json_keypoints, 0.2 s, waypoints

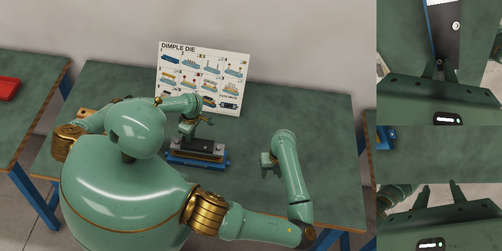R 405 -342 171, 0 0 -100, 51 -86 0, 49. L 437 20 132, -1 0 -100, -100 3 1, 23. Base. Camera -340 -391 1352, 54 29 -79, 48 -88 0
{"right": {"points": [405.4, -342.6, 290.9, 387.8, -312.7, 171.0, 422.9, -372.3, 170.9]}, "left": {"points": [438.3, 20.3, 252.2, 416.2, 20.4, 132.4, 458.7, 19.0, 132.1]}, "base": [0.0, 0.0, 0.000]}

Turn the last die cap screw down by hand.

{"right": {"points": [405.4, -342.3, 291.0, 387.8, -312.3, 171.1, 422.9, -371.9, 171.0]}, "left": {"points": [438.3, 20.3, 252.1, 416.0, 20.4, 132.2, 458.4, 19.3, 131.9]}, "base": [0.0, 0.1, 0.000]}
